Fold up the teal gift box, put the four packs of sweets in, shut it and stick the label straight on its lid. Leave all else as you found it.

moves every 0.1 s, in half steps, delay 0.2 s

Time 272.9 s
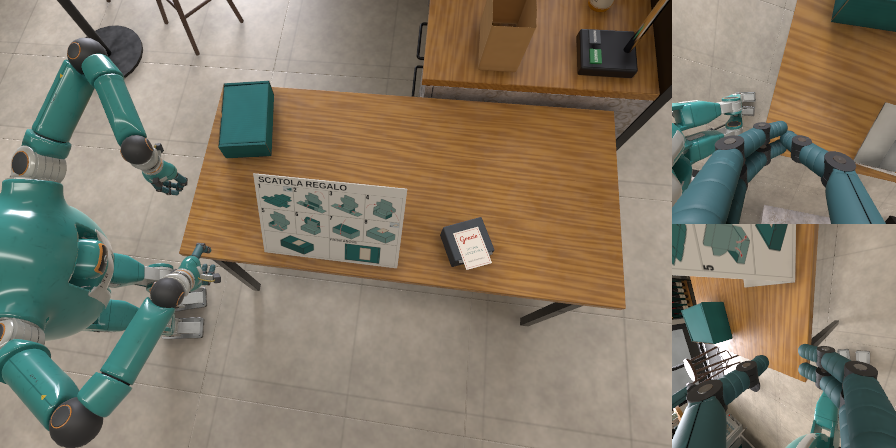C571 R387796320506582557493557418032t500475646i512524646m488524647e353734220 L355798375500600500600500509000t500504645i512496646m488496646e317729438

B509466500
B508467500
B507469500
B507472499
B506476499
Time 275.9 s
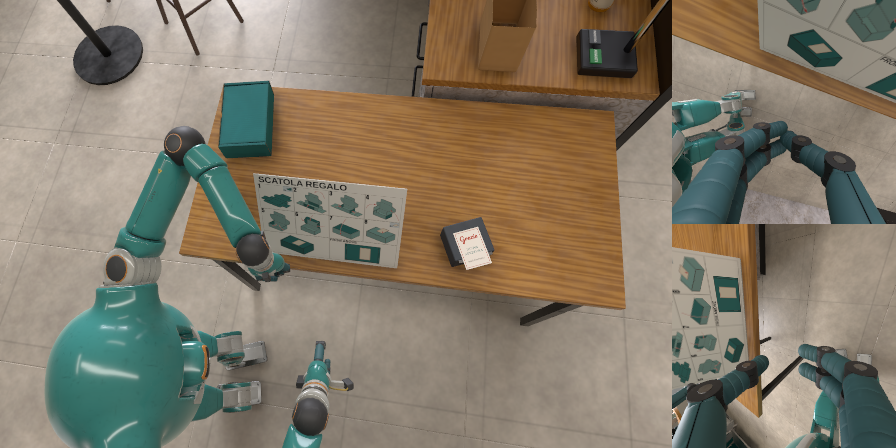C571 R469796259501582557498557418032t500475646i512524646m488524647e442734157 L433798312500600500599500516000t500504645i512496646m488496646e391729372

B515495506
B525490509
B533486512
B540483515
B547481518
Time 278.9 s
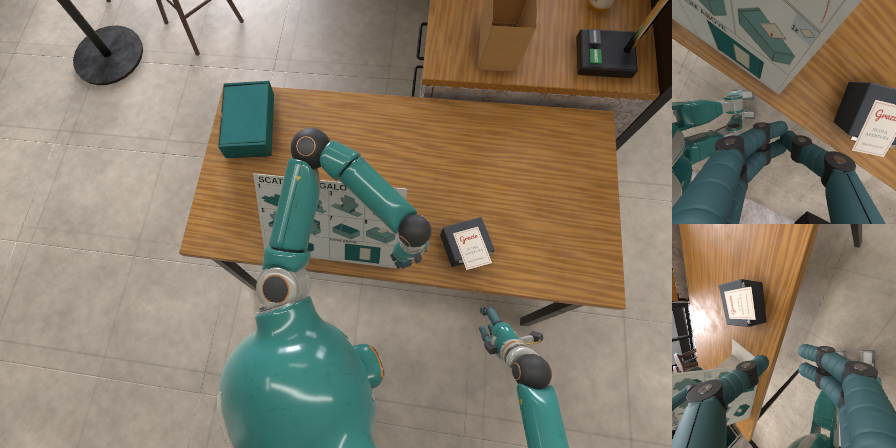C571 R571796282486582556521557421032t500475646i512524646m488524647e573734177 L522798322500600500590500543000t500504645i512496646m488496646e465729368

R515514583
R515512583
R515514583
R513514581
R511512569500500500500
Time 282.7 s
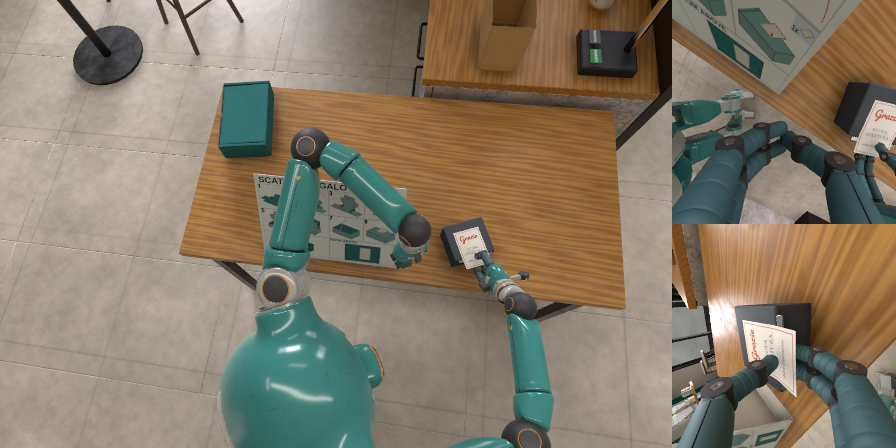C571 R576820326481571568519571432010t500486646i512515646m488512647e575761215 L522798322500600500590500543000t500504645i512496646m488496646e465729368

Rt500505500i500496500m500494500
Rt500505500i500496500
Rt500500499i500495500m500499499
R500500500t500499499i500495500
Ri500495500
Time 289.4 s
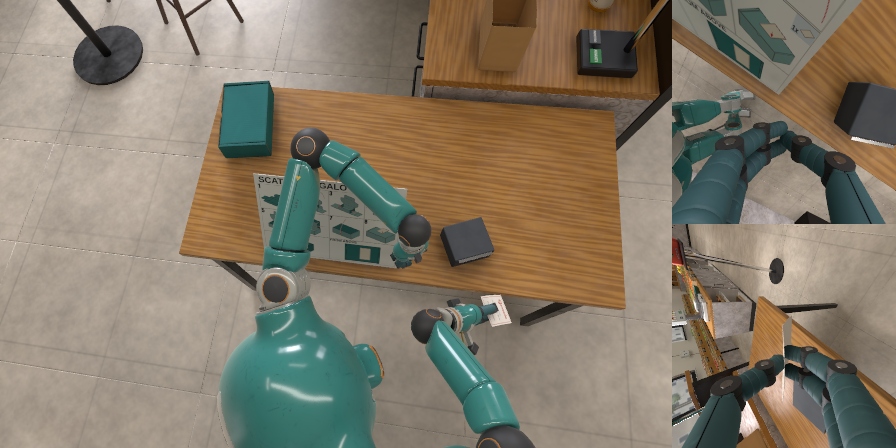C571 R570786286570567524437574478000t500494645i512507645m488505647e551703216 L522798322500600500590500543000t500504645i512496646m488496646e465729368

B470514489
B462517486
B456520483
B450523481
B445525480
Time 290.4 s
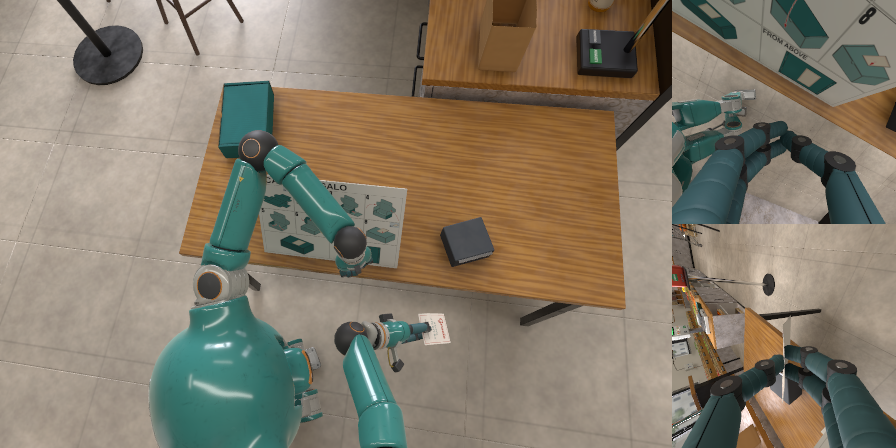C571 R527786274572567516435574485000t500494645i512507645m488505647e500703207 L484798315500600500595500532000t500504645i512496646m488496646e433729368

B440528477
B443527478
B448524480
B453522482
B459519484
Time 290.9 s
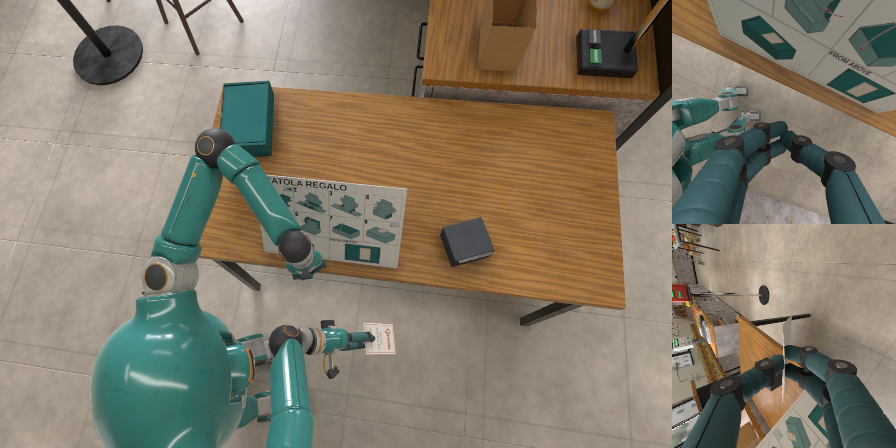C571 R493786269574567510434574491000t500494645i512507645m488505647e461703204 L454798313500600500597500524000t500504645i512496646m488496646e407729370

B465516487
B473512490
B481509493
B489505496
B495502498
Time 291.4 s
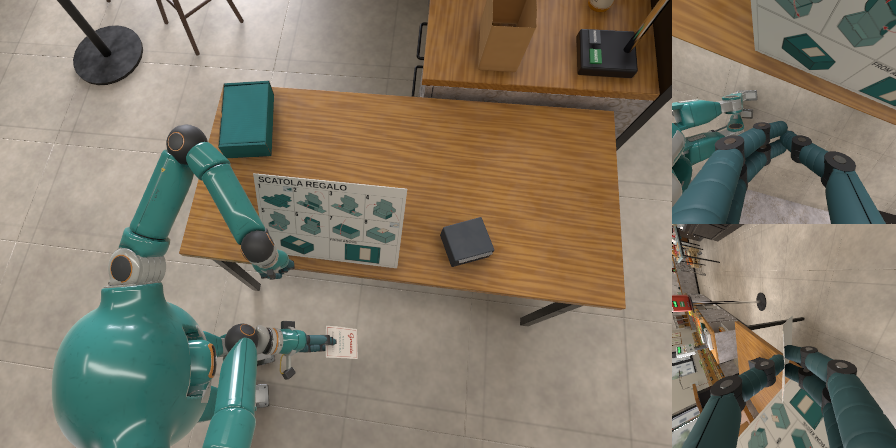C571 R471786267574567506434575495000t500494645i512507645m488505647e435703204 L434798314500600500598500518000t500504645i512496646m488496646e392729373

B494504499
B487510498
B479516497
B471521496
B464526494
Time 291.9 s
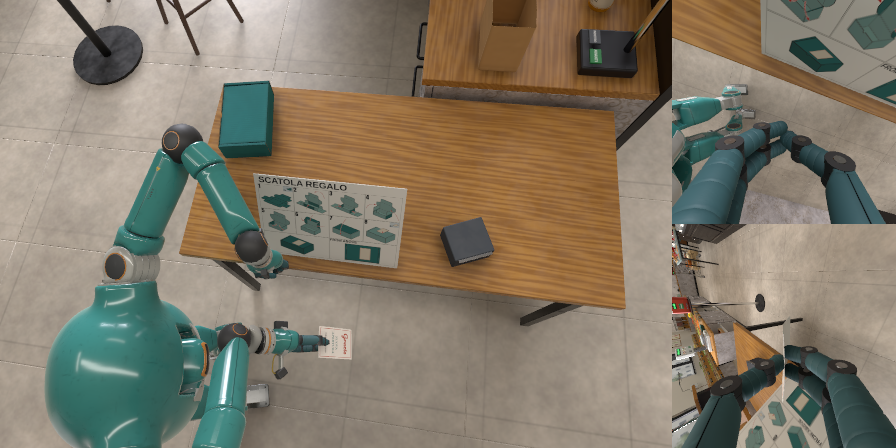C571 R467787267574567505433574496000t500494645i512507645m488505647e429703205 L431798314500600500599500517000t500504645i512496646m488496646e387729375

B459530493
B455533493
B452535493
B450536492
B450536492
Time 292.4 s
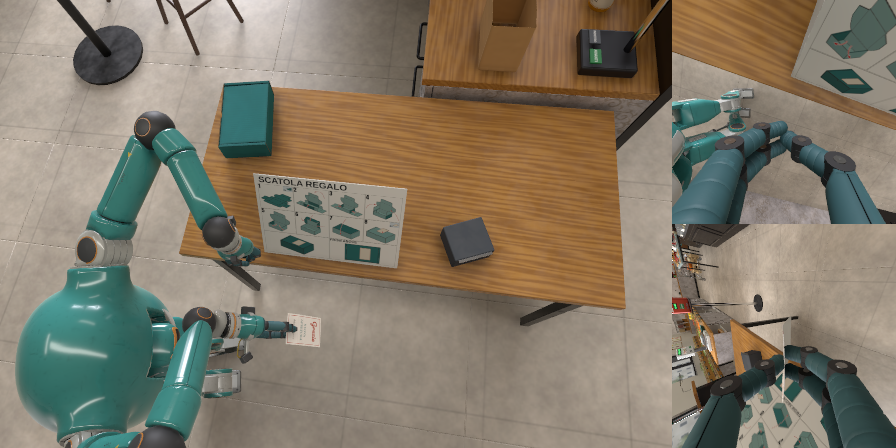C571 R444786276574567503433574497000t500494645i512507645m488505647e406703214 L410798324500600500599500515000t500504645i512496646m488496646e368729385

B452535493
B455533493
B459530493
B463527494
B469523496
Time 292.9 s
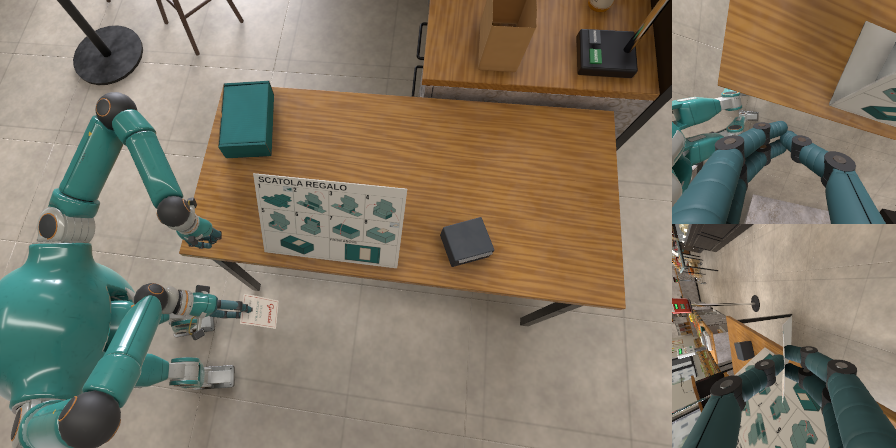C571 R415786288574567501433574499000t500494645i512507645m488505647e376703227 L382798337500600500599500512000t500504645i512496646m488496646e342729399

B476518497
B483512497
B491506498
B497502499
B500503500
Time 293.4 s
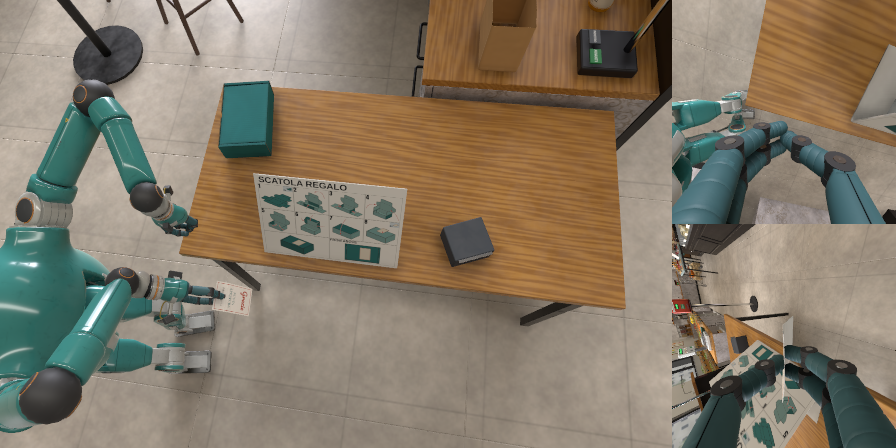C571 R398786295575567500433575500000t500494645i512507645m488505647e358703235 L366798345500600500599500510000t500504645i512496646m488496646e327729407

B499508500
B497513500
B495517500
B494521500
B493524500
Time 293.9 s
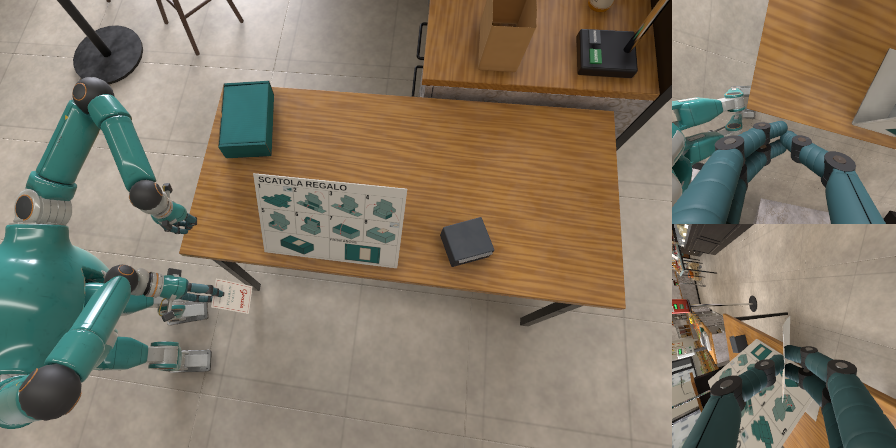C571 R398787298574567500433574500000t500494645i512507645m488505647e356703238 L365798348500600500599500510000t500504645i512496646m488496646e326729410

B492527500
B492530500
B491532500
B491534500
B491536500
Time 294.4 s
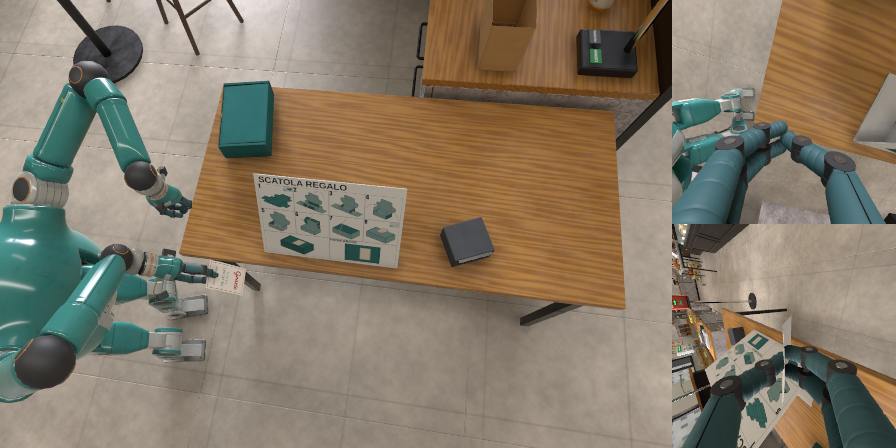C571 R392786311574567500433574500000t500494645i512507645m488505647e351703251 L359798361500600500599500510000t500504645i512496646m488496646e321729424

B490537499
B490538499
B490538500
B490538500
B490537500
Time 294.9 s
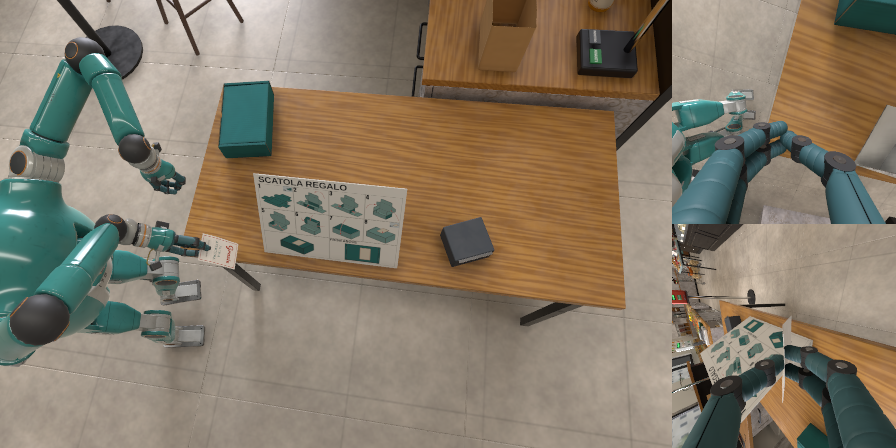C571 R384786332574567500433574500000t500494645i512507645m488505647e342703274 L351798382500600500599500510000t500504645i512496646m488496646e312729447

B490535500
B491533500
B492531499
B493529499
B493526500
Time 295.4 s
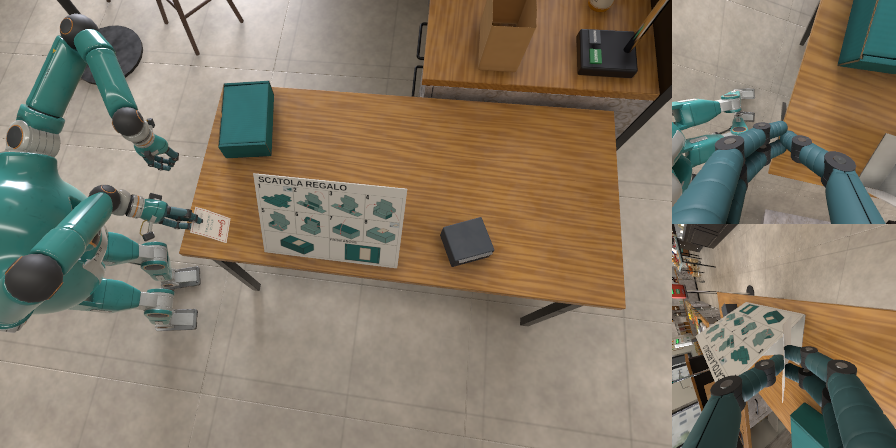C571 R377786349574567500433574500000t500494645i512507645m488505647e336703289 L345798399500600500599500510000t500504645i512496646m488496646e306729462

B494522500
B495518500
B496515500
B497511500
B498507500
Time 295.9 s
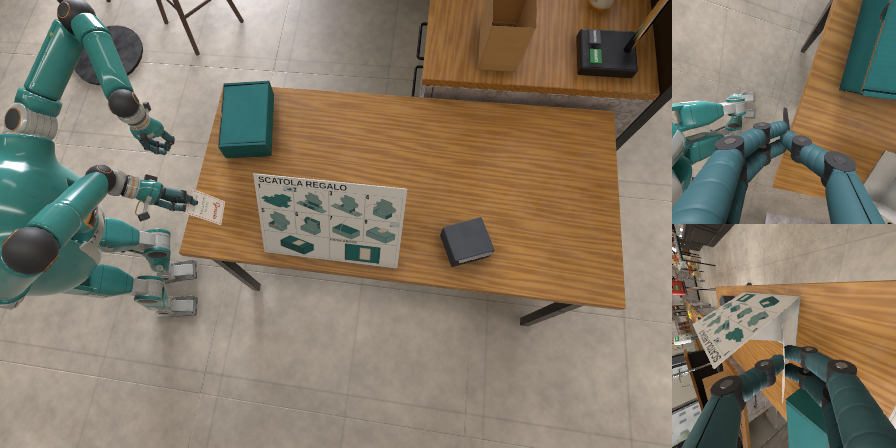C571 R372786362574567500433574500000t500494645i512507645m488505647e331703302 L340798412500600500600500510000t500504645i512496646m488496646e302729474

hold
B501502500
B502505500
B502510500
B502515500
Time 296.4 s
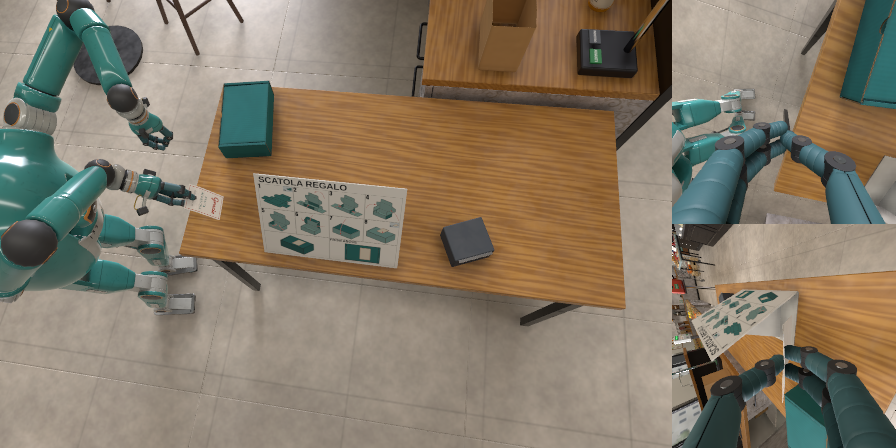C571 R371786365574567500433574500000t500494645i512507645m488505647e330703306 L339798415500600500600500510000t500504645i512496646m488496646e300729478

R499500504 B503518500
B504521500
B505525500
B506528500
B506530501
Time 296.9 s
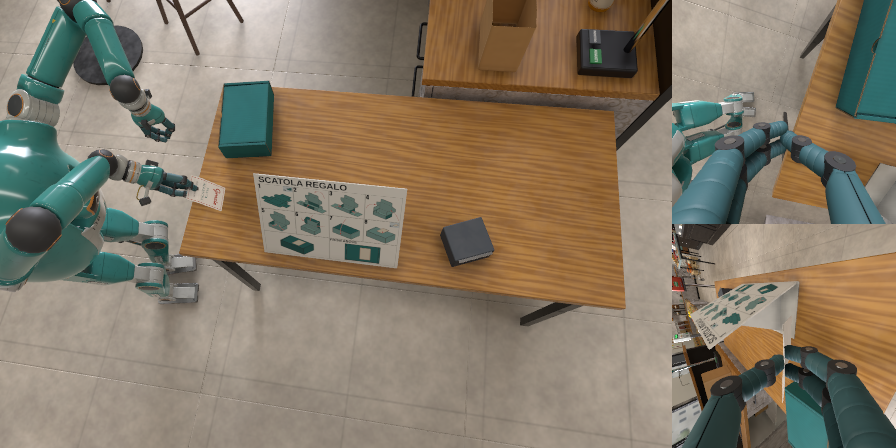C571 R372786375574567500433574500000t500494645i512507645m488505647e331703317 L340798424500600500600500510000t500504645i512496646m488496646e301729489

B506532501
B507534500
B507536500
B507537500
B508538500
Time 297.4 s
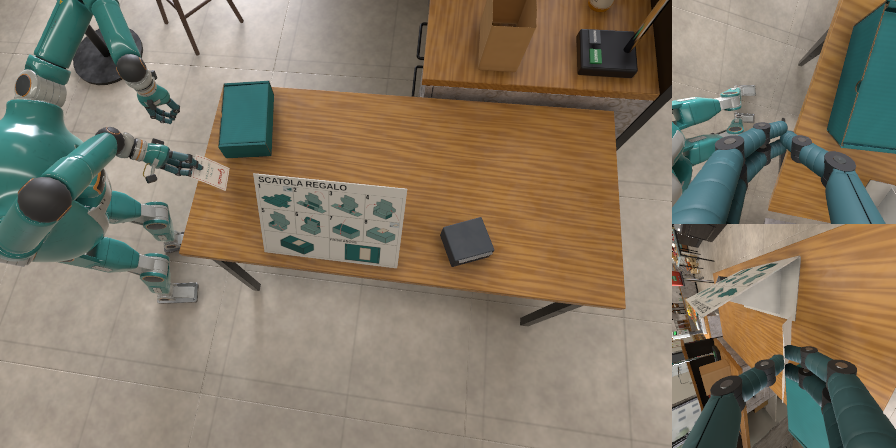C571 R374786392574567500433574500000t500494645i512507645m488505647e333703335 L341798442500600500599500510000t500504645i512496646m488496646e303729507

B508538500
B507538501
B507538501
B507537500
B507536500
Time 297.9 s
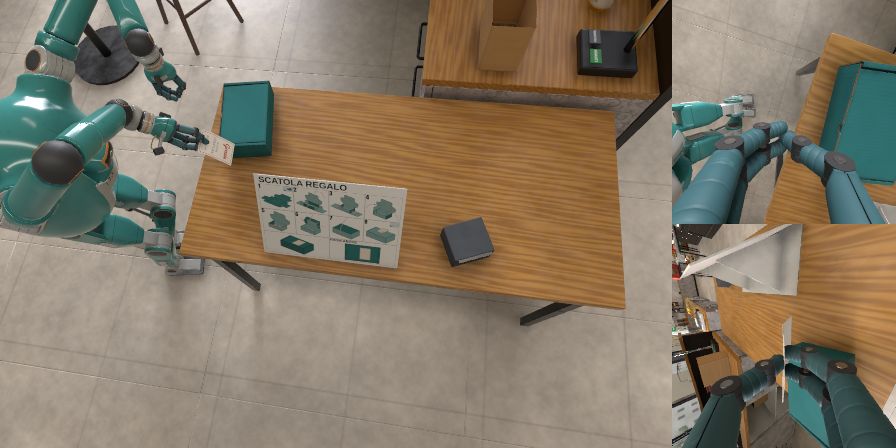C571 R376787414574567500433574500000t500494645i512507645m488505647e335703356 L343798464500600500599500510000t500504645i512496646m488496646e305729528

B507534500
B507531500
B506529500
B505526501
B504523501
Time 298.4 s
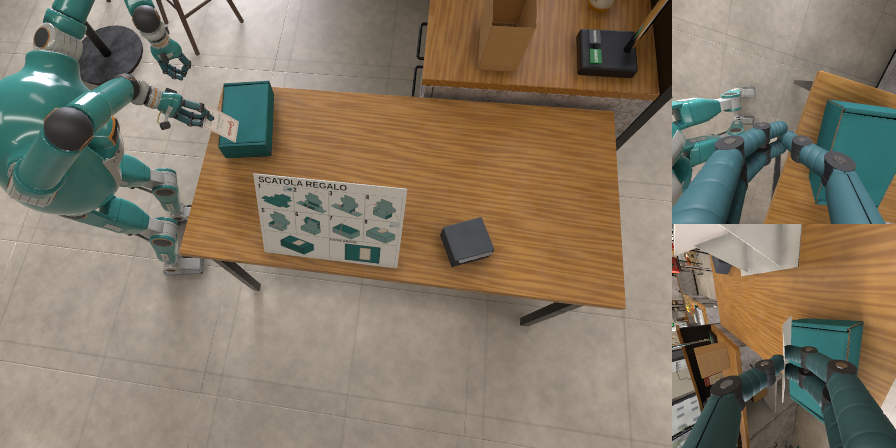C571 R377786433574567500433574500000t500494645i512507645m488505647e337703375 L345798483500600500599500510000t500504645i512496646m488496646e306729547

B504520500
B503517500
B503513500
B502509500
hold
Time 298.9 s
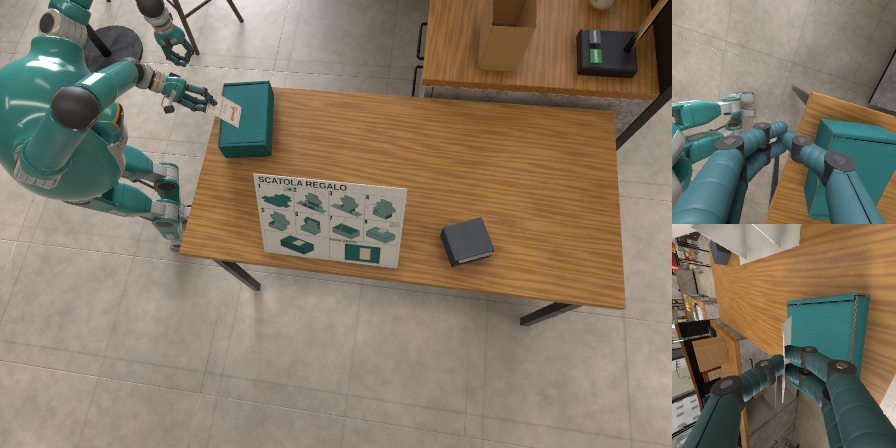C571 R378786444574567500433574500000t500494645i512507645m488505647e337703384 L345798494500600500599500510000t500504645i512496646m488496646e307729556

hold
hold
R517512517500498500500 L523500496494500498500
R531526540 L550502494489502496500
R539532548500496500500 L572506492485504494500
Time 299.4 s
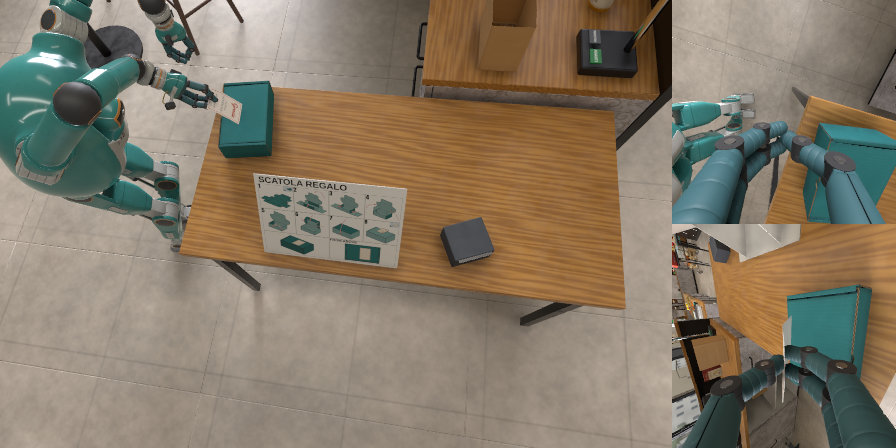C571 R378786446574567500433574500000t500494645i512507645m488505647e338703386 L346798496500600500599500510000t500504645i512496646m488496646e307729558

R536528544 L585504486481504493500
R522516526 L590504484480502492500
L590504484478502491500e527516487
R500500500 L589504486478502489500
L589504486480502490500
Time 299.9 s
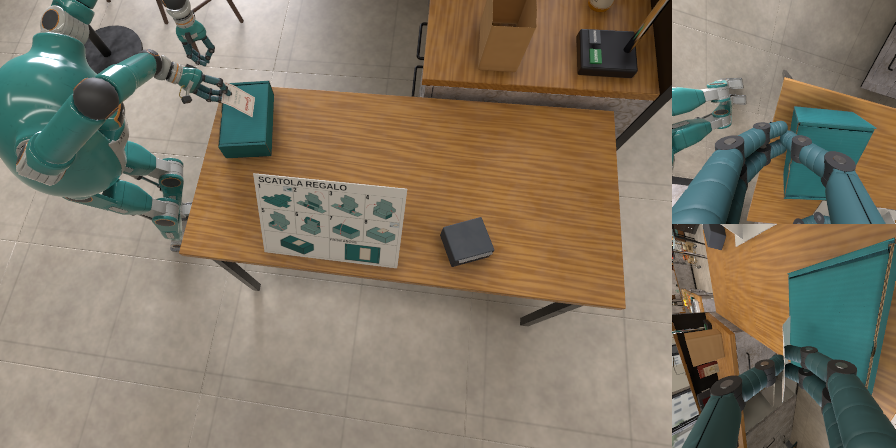C571 R387793456574567501433574498000t500494645i512507645m488505647e342711395 L365799493505599485600496509000t500504645i512496646m488496646e313733556

L591506487480504492500
L589506486480504492500
L576506487482502491500
L556504490486500492500
L530500495
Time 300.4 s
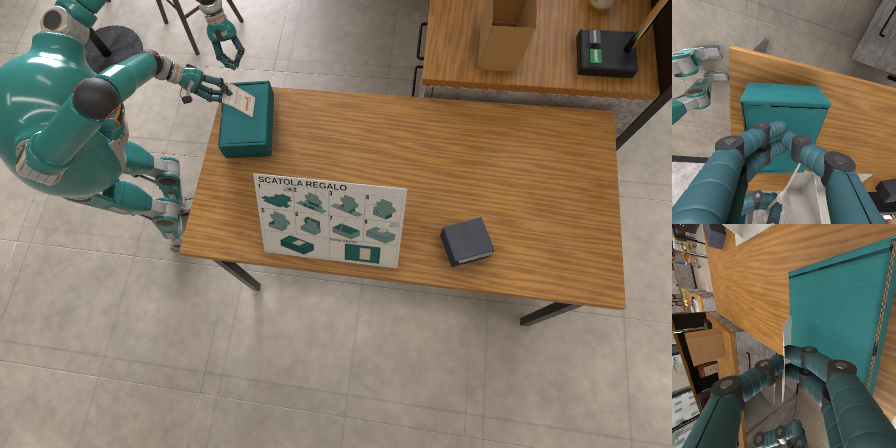C571 R387793456574567502433574498000t500494645i512507645m488505647e342711394 L390800488512593466599490507000t500504645i512496646m488496646e322740551

L509500499
hold
L500500500
R502502501
R508514501
R515528500e509516510 L499500497
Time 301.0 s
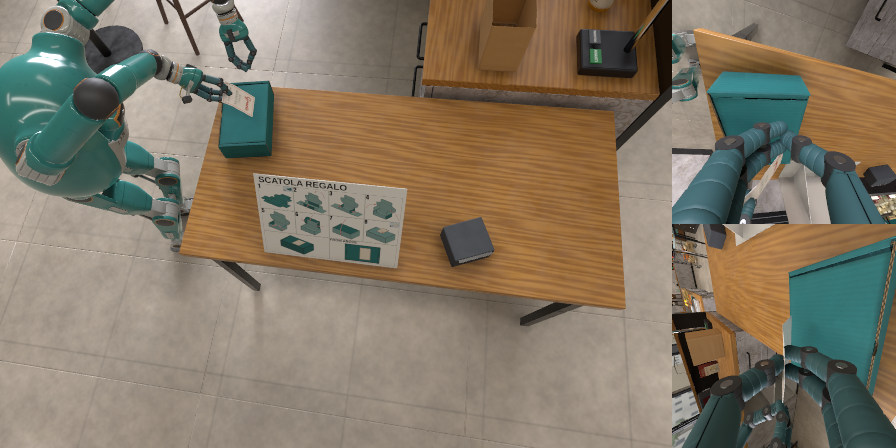C571 R387793456574567502433574498000t500494645i512507645m488505647e342711394 L398801487515591460599487508000t500504645i512496646m488496646e326743548

R515538500e511522515 L503504482
R510542502501500498500e512526518 L508508464
R497542501500500494500 L512514449
R487536499501500492500t500516492i500490496m500488495 L514516437e531500459
R481530499501500492500 L514514432
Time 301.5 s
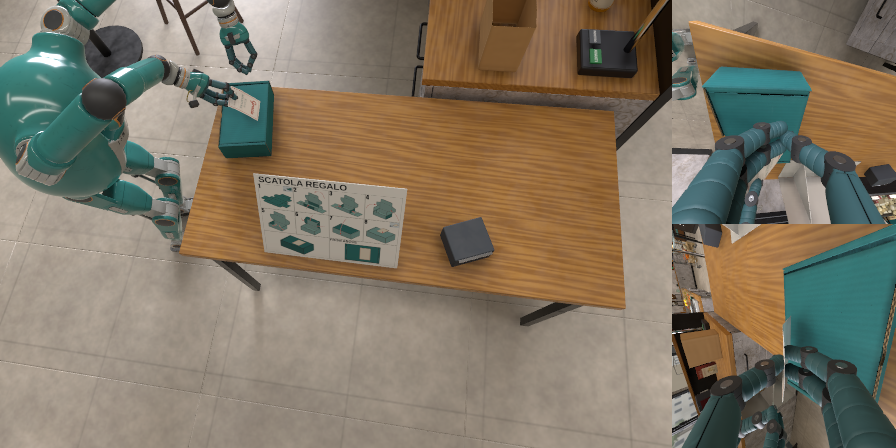C571 R390802456575566502434575499000t500494645i512507645m488505647e346717399 L399802482515591460599487507000t500504645i512496646m488496646e329744545

R481532499501500492500 L511518433
R485528500499500491500 L507524434
R491520501501500492500 L503526437
L500524446
R498502499 L499520459
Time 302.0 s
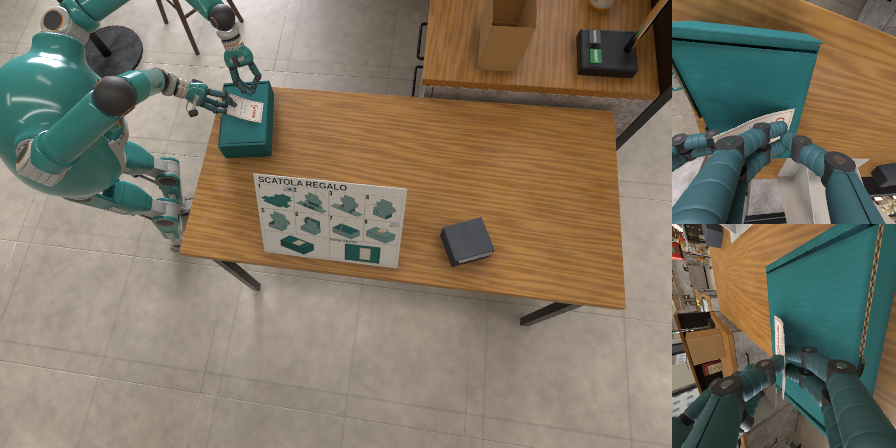C571 R386810456580560502440580499000t500494645i512507646m488505647e347722404 L402807464515591461599487507000t500504645i512496646m488496646e337746533

L500510478
hold
hold
L500500500
R500500500
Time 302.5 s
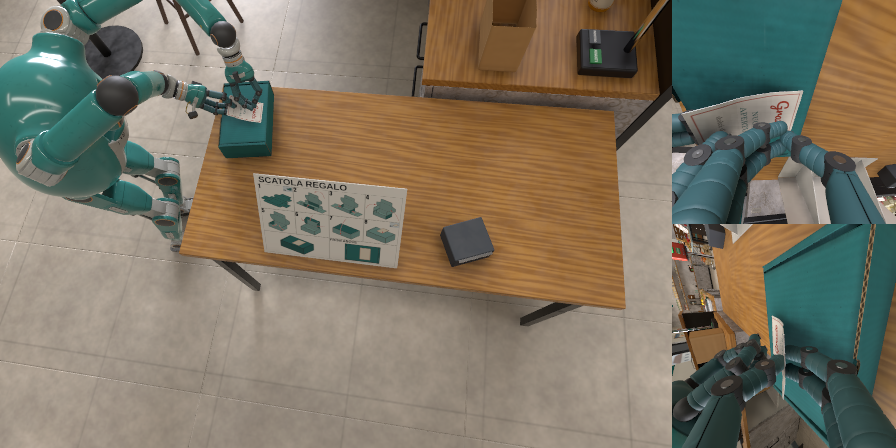C571 R385811456581559502441581499000t500494645i512507646m488505647e347722405 L402811457515591461599487508000t500504645i512496646m488496646e339747529

R500500500498498499500
R498500499
R496502499500496500500
R496500499500494500500
R498500499500494500500
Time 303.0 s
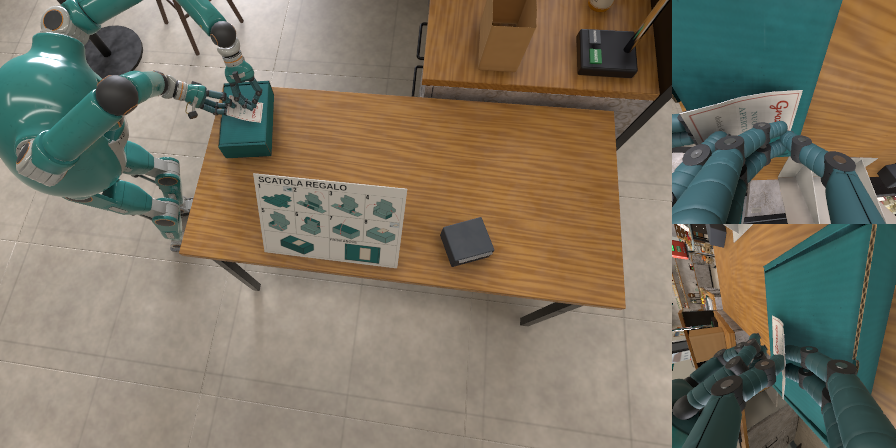C571 R385811456581559503441581498000t500494645i512507646m488505647e347722405 L402811457515591460599487508000t500504645i512496646m488496646e339747529

R498500499500494500500
hold
hold
hold
hold
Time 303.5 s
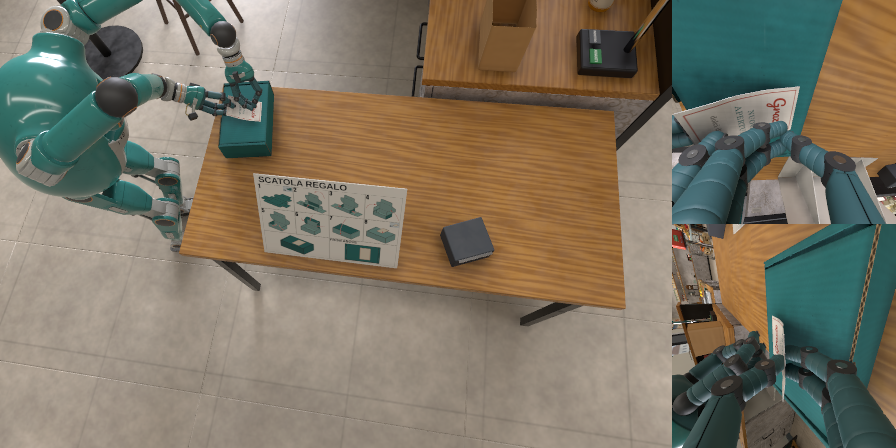C571 R384811456581559506442581495000t500494645i512507646m488505647e347722403 L402811457515591460599487508000t500504645i512496646m488496646e339747529

L503510497
L507522492
L506530491
L504528495
L503526499
L500524500
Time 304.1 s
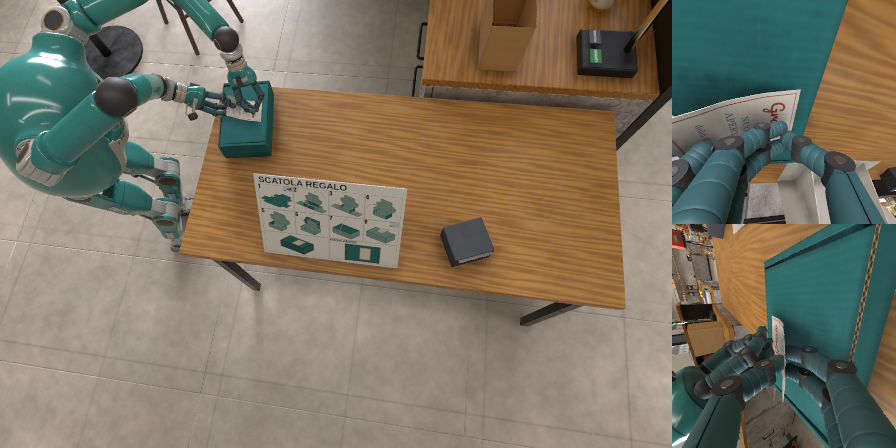C571 R384811456581559506442581495000t500494645i512507646m488505647e347722403 L403815455515591460599487507000t500504645i512496646m488496646e340749528

L500522500
L499524502
L501524503
Lt500497499
Lt500497499
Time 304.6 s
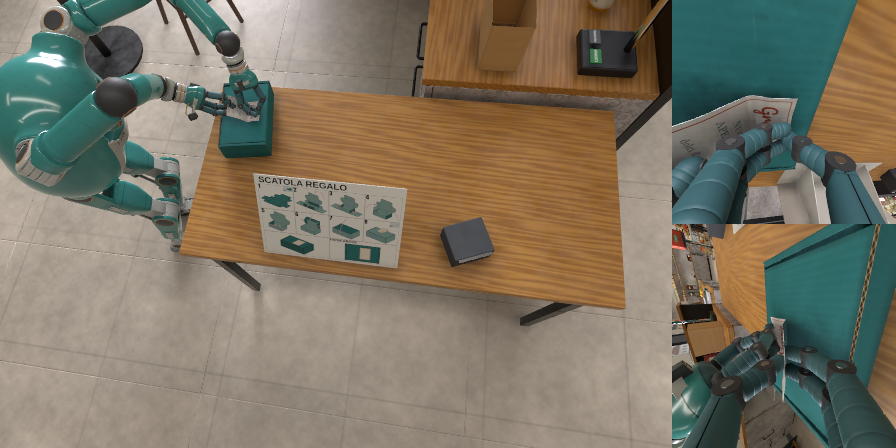C571 R384811456581559506442581495000t500494645i512507646m488506647e347722403 L404818455516590460599486508000t500505645i512500643m488496646e341751527

R500498500
Lt500497499
Li500495504
Lt500498499
hold
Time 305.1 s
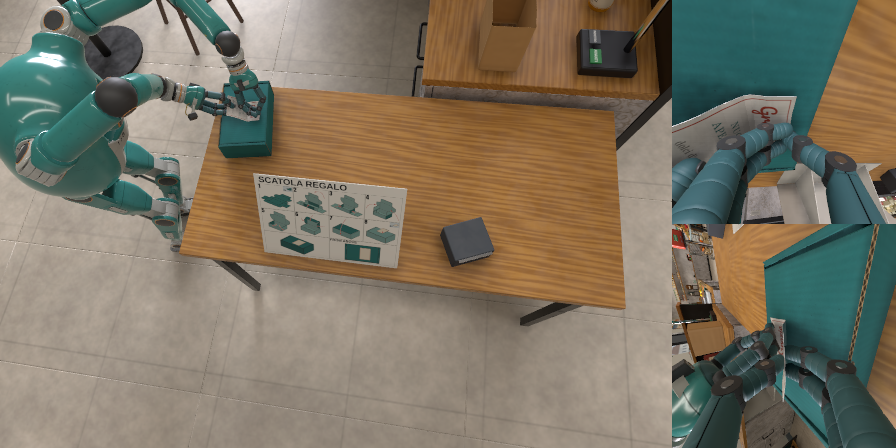C571 R384811456581559506442581495000t500494645i512507646m488506647e347722403 L404818455516590460599486508000t500506645i512501642m488497646e341751527

Rt500512494i500492497m500490496
Rt500504498i500497499m500497499 Li500494504
Rt500499500i500501500m500501500 Lt500498499
Rt500498500i500502500m500502500
Rt500497500i500503500m500504500
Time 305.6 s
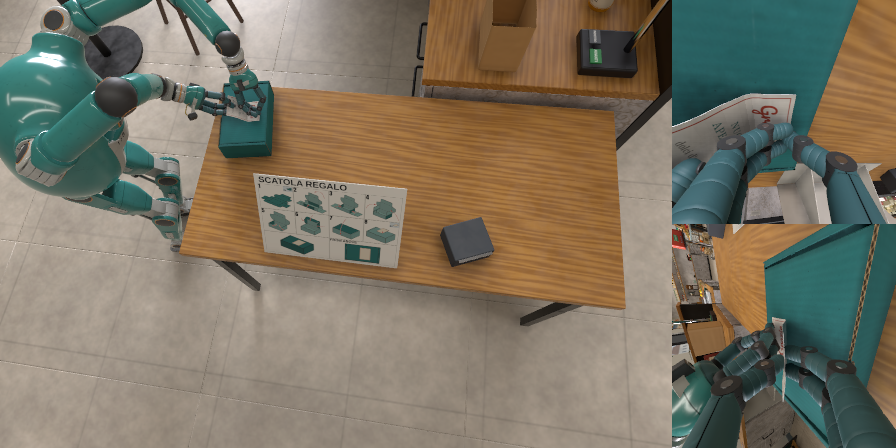C571 R384811456581559506442581495000t500493646i512507646m488506647e347722403 L404818455516590460599486508000t500506645i512501642m488497646e341751527

Rt500496500i500504500m500505500 Lt500498499
Rt500488500i500513500m500515499 Li500493504
Rt500488500i500515500m500517499 Lt500499499
Ri500512500m500515499
Ri500508500m500510499
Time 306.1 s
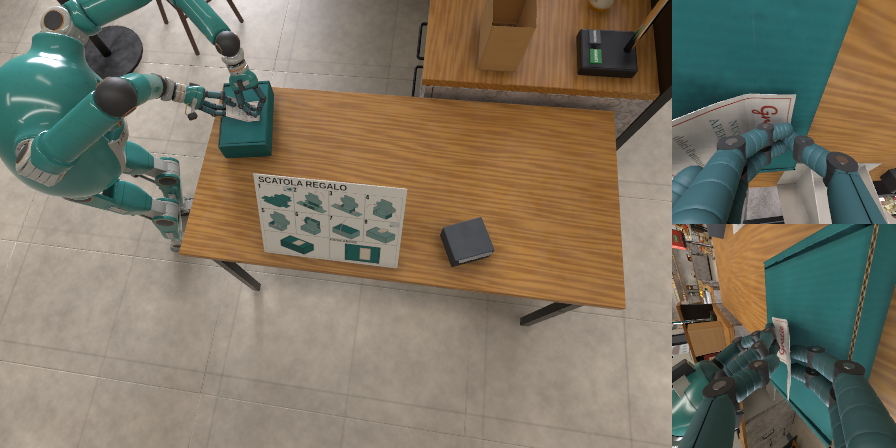C571 R384811456581559506442581495020t500482646i512520646m488519647e347722403 L404818455516590460599486508000t500507645i512501642m488497646e341751527

Li500493504
Ri500501500m500502499
Ri500499500m500500499
Ri500498500m500498500
R498500499i500496500m500497500 Lt500499499i500492504
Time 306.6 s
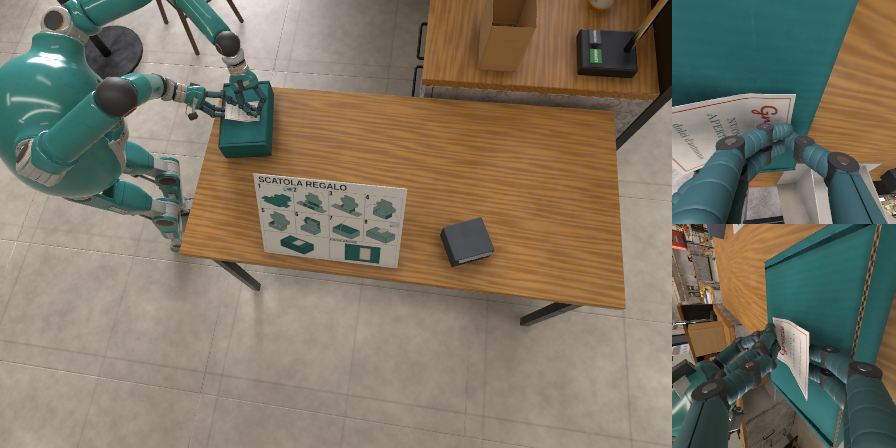C571 R384811456581558506442581496032t500478646i512528647m488527646e347722403 L404819455516590460599486508000t500507645i512501641m488497646e341751527

R492500499m500496500
R486500499i500497500m500496500e493492508
R477500499m500496500
R466500499501498503500 Lt500499500
R458498496500500504500i500498500 Lt500499500
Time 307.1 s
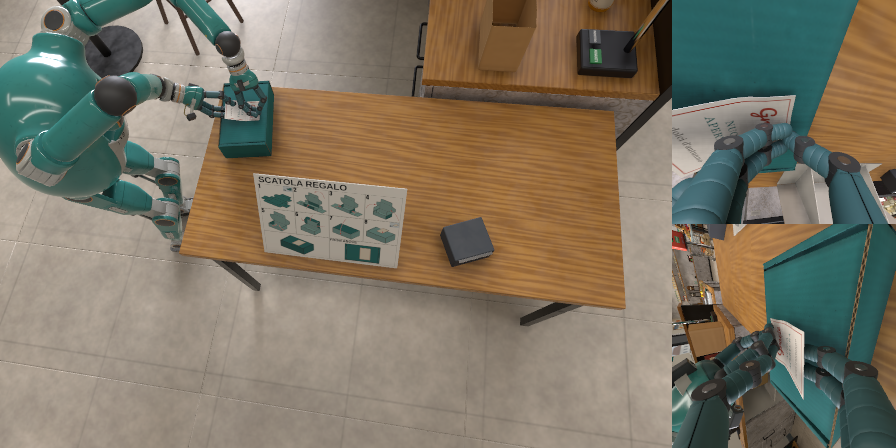C571 R383811456581558506442581496028t500478646i512524647m488523647e346721404 L404819455516590460599486508000t500507644i512500641m488497646e341751527

R459496495499500508500i500497500 Lt500499500i500492505
R464484492500500522500 Lt500500499
R477472487504498534500e495458431 Lt500500499
R508480475514494542500 Lt500499500
R538494463524492544500 Lt500500501
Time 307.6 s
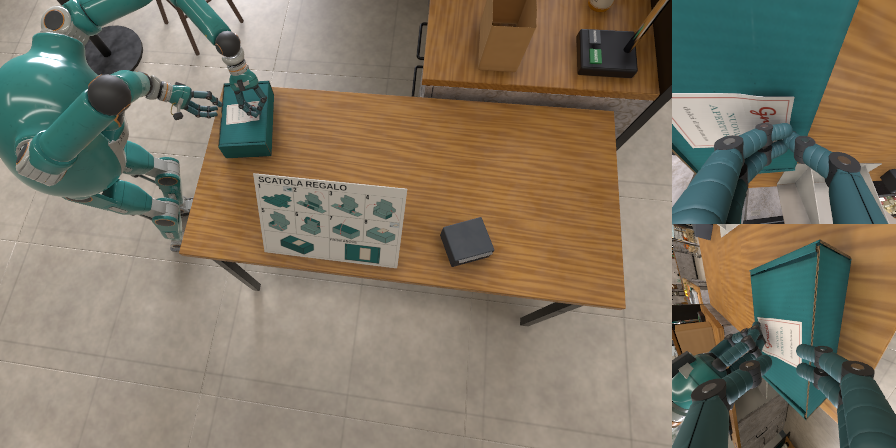C571 R372808454573567507433574496026t500478646i512521647m488521646e345718402 L404819455516590460599486508000t500507644i512500641m488498646e341751527

R554502455529492546500
R557502454530490544500
R556502456529490541500
R555502459530490540500
R547500467527490534500e504564418
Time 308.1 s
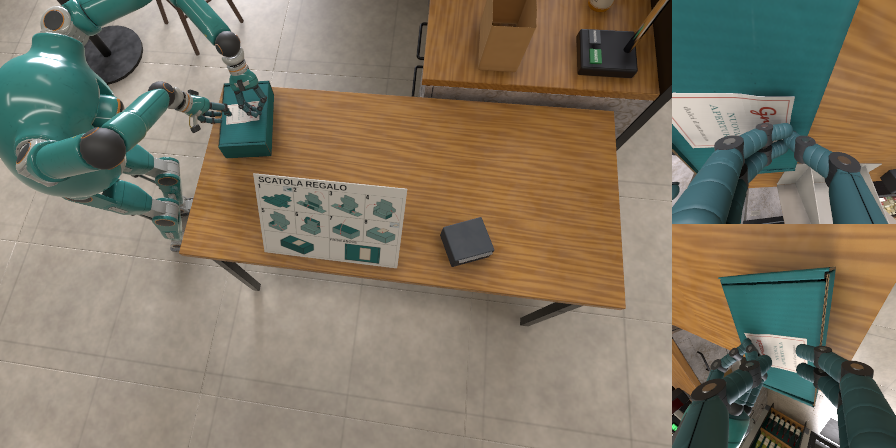C571 R382807444540586530409542502026t500478646i512521647m488521646e348718366 L404819455516590460599486508000t500508644i512501641m488498646e341751527

R536500473521492528500e505564439
R521502485510494517500e505544470
R508500497504498506500e502516490
hold
hold
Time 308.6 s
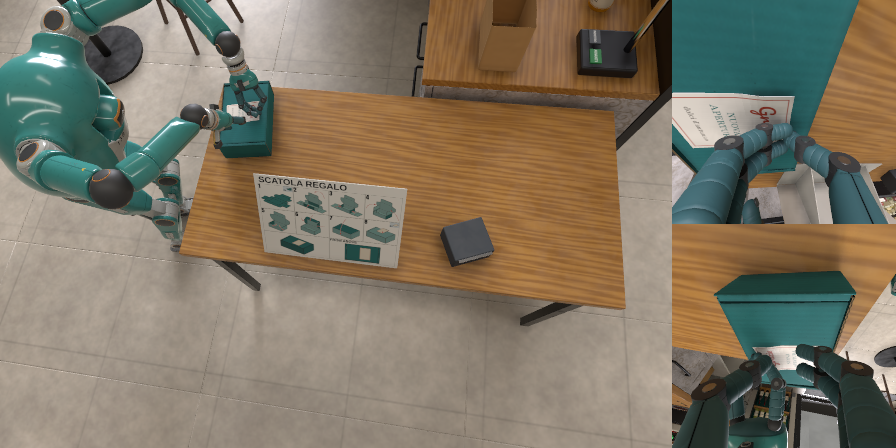C571 R392806437517586548402518502026t500478646i512521647m488521646e348732347 L404819455516590460599486508000t500508644i512501641m488498646e341751527

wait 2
R502502501
R502504501 Li500491505
hold
R502502501
hold
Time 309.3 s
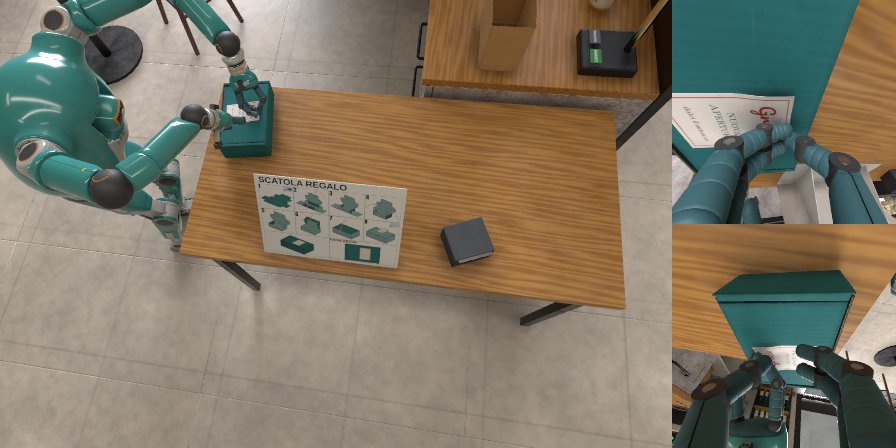C571 R391806437517586548402518502026t500478646i512521647m488521646e348733347 L404819455516590460599486508000t500508644i512501641m488498646e341751527

hold
R502522501
R502542501
R500544500
R502532501
R502526501
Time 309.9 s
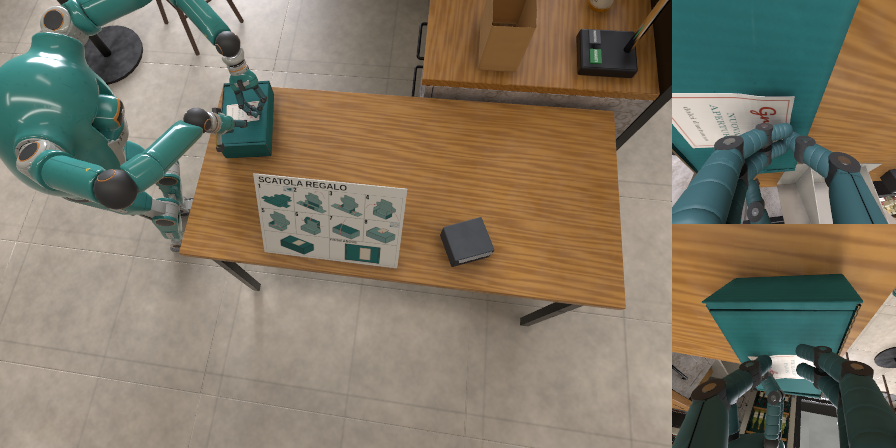C571 R391813438517586548402518502026t500478646i512521647m488521646e350736348 L404819455516590460599486508000t500508644i512501641m488498646e341751527

R502524501 L497516501
R501522498i500501501 L490516503
L480516501t500500499
R505518498i500504503 L471516502
L465518501t500491496i500496503m500506498
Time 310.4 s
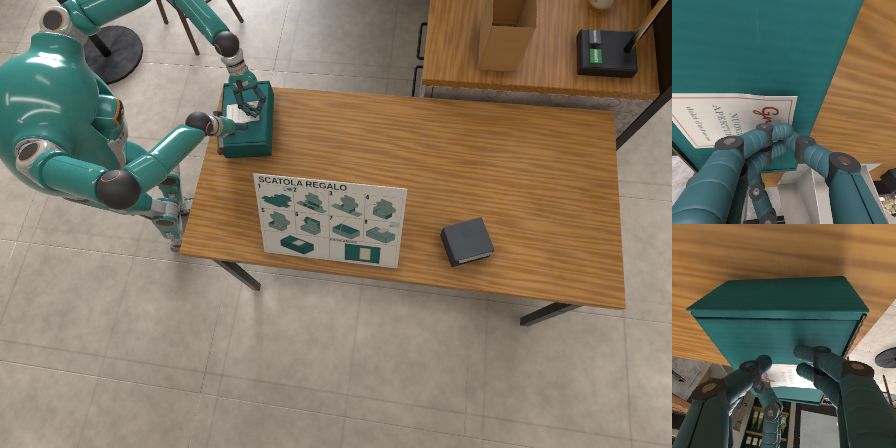C571 R391816438517586548402518502024t500478646i512518644m488521646e350737349 L402819455516590460599486508000t500510645i512501641m488498646e340751528

Ri500505504 L461518502t500481492i500501501m500510496
Ri500505504 L457518500t500474489i500503500m500510495
Ri500505505 L452518496i500503500
Ri500505505 L453520494t500476490m500503498
Ri500506505 L455520495i500502501
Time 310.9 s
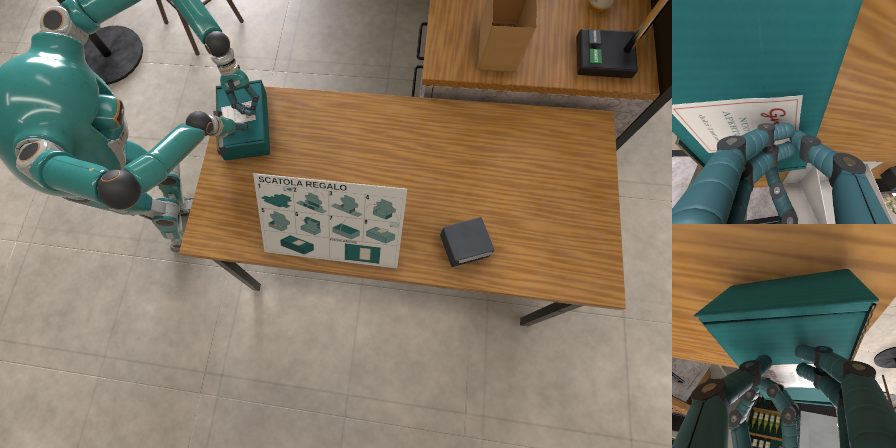C571 R391815438517586548402518502025t500478646i512519644m488521646e350737349 L395819456518590460598484509000t500512646i512503641m488506642e337748533

L451520494t500480492i500500501m500501500e494492510
Ri500506505 L445522493t500483494i500497503m500497502e494492509
Ri500506505 L453522494t500488496i500494503m500495502e494498509
L459524495m500496502e499504504
Ri500507505 L464524494t500486495i500495503e499504504
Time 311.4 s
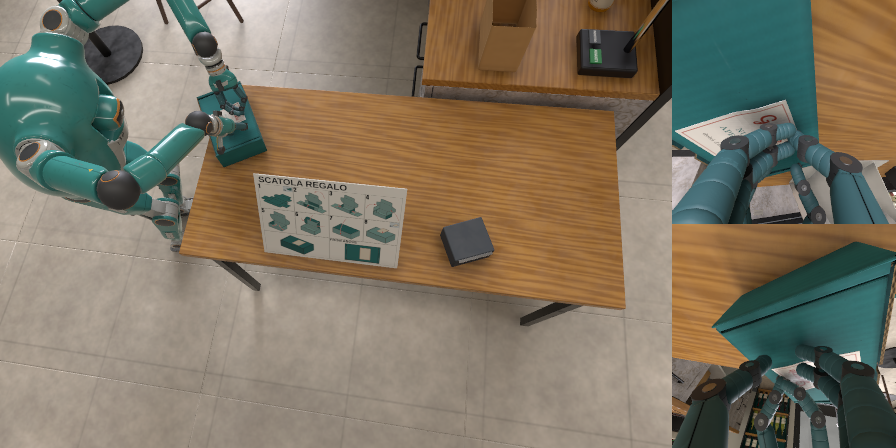C571 R391815438516586548402518502025t500478646i512520646m488521646e350737348 L386819455519590460598483509000t500514648i512504642m488504643e335745537

L470524495e502506501
Le503506499
Lt500487496i500496503
Lt500488495i500496502m500501499
Ri500508504
